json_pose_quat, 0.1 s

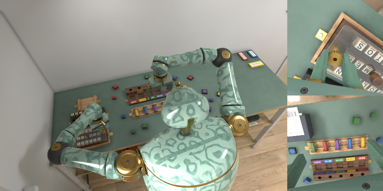R 410 -37 319, 0 0 -100, 0 100 0, 110. L 467 328 80, 0 0 -100, -23 97 0, 23. Base. Camera -215 240 1140, 61 -18 -77, -35 -93 -6
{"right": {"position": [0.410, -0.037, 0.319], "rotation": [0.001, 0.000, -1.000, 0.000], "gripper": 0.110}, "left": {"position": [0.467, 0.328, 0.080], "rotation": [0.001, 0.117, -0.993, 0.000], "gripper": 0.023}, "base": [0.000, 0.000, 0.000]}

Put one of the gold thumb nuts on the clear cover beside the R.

{"left": {"position": [0.467, 0.328, 0.072], "rotation": [-0.001, 0.109, -0.994, 0.000], "gripper": 0.015}}
